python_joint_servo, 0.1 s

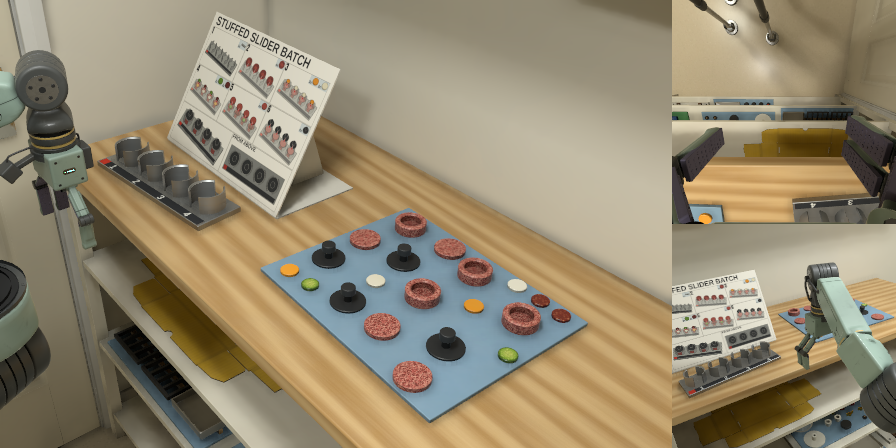R joints -116 104 56 126 58 107 161, 431 240 110, 0 0 -100, 0 100 0, 120. Torso joints 586. Base. Camera 122 -767 757, 54 64 -54, 77 -63 2
arm.servo_j([-2.022, 1.816, 0.981, 2.194, 1.005, 1.870, 2.806])
arm.gripper.move(0.120)
torso.move(0.586)
base.move(0.000, 0.000, 0.000)

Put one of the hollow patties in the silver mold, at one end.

arm.servo_j([-2.024, 1.816, 0.979, 2.195, 1.004, 1.872, 2.807])
base.move(0.055, 0.003, 0.000)
